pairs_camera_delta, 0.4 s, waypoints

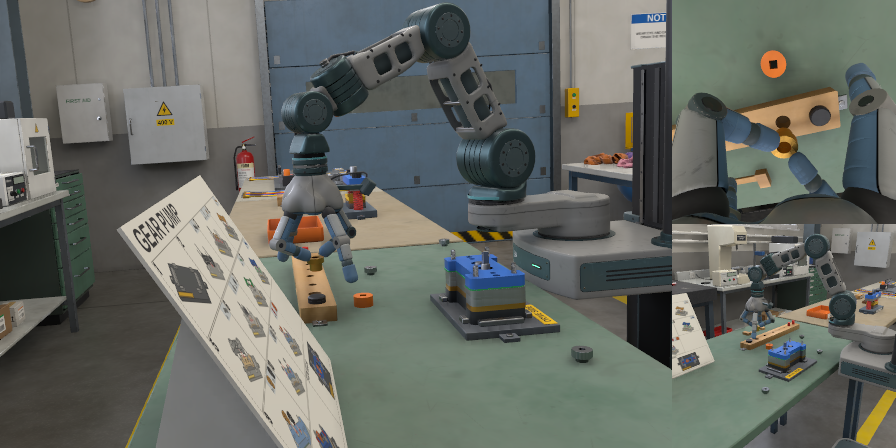R -34 72 1152, 5 99 16, -80 14 -58, 20, tips 0 -19 128, 99 0 155, 0 20 129, -107 0 151. Base. Camera 1177, -6 -99 -16

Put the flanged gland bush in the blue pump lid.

position x=+70 y=-48 z=-41 rotation rx=-0.8 ry=-10.3 rz=-2.1 grip=-15 thumb thumb_x=+0 thumb_y=+6 thumb_z=-5 index index_x=-1 index_y=+0 index_z=+0 middle middle_x=+0 middle_y=-9 middle_z=-8 ring ring_x=+4 ring_y=+0 ring_z=+3 | base forward=+0 left=+0 turn_left=+0.0
